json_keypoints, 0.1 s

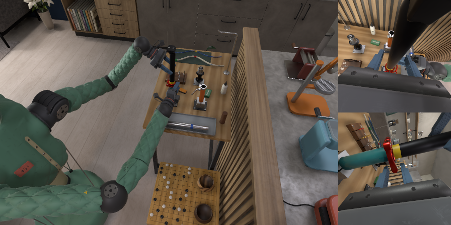R 564 710 167, 0 100 1, 0 -1 100, 32. L 521 723 278, 82 7 -58, 8 -100 0, 58. Camera 855 -146 1051, -23 58 -78, 93 38 0
{"right": {"points": [563.2, 590.2, 166.5, 563.6, 710.4, 141.5, 563.6, 710.0, 193.3]}, "left": {"points": [423.5, 714.6, 346.7, 524.5, 683.7, 277.8, 518.0, 761.4, 277.6]}}

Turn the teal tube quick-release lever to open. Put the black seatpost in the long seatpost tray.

{"right": {"points": [563.1, 589.7, 167.1, 563.7, 709.8, 141.5, 563.5, 709.6, 193.3]}, "left": {"points": [422.8, 714.2, 347.2, 523.8, 683.6, 278.1, 517.2, 761.3, 278.1]}}
